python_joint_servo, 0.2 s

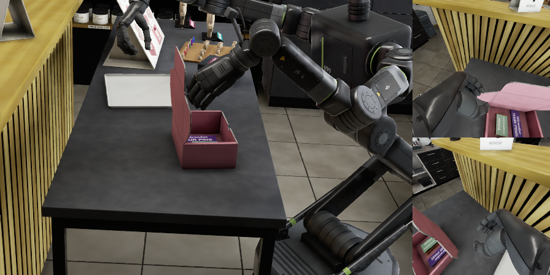R joints 111 31 -80 48 109 -73 27, 688 -180 1035, -21 57 -79, 98 10 -18, 26, tips 15 26 124, 21 67 125, 4 68 125, -13 68 122, -28 70 110. L joints 92 30 -40 66 70 -87 49, 674 181 1034, -8 -60 -79, -97 -14 20, 26, tips 15 -26 124, 21 -67 125, 4 -68 125, -12 -68 122, -27 -71 110. Torso joints 180. Base. Camera 1369 1466 1614, -44 -79 -43, -89 46 7
right.servo_j([1.931, 0.549, -1.393, 0.845, 1.904, -1.266, 0.466])
right.gripper.move(0.026)
right.move_thumb(0.015, 0.026, 0.124)
right.move_index(0.021, 0.067, 0.125)
right.move_middle(0.004, 0.068, 0.125)
right.move_ring(-0.013, 0.068, 0.122)
right.move_little(-0.028, 0.070, 0.110)
left.servo_j([1.604, 0.527, -0.699, 1.153, 1.221, -1.522, 0.860])
left.gripper.move(0.026)
left.move_thumb(0.015, -0.026, 0.124)
left.move_index(0.021, -0.067, 0.125)
left.move_middle(0.004, -0.068, 0.125)
left.move_ring(-0.012, -0.068, 0.122)
left.move_little(-0.027, -0.071, 0.110)
torso.move(0.180)
base.move(0.000, 0.000, 0.000)

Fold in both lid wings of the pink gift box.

right.servo_j([1.929, 0.549, -1.392, 0.840, 1.905, -1.267, 0.461])
right.move_thumb(0.014, 0.026, 0.124)
left.servo_j([1.605, 0.523, -0.701, 1.150, 1.219, -1.522, 0.861])
left.move_little(-0.028, -0.070, 0.110)
base.move(-0.002, 0.052, -0.067)
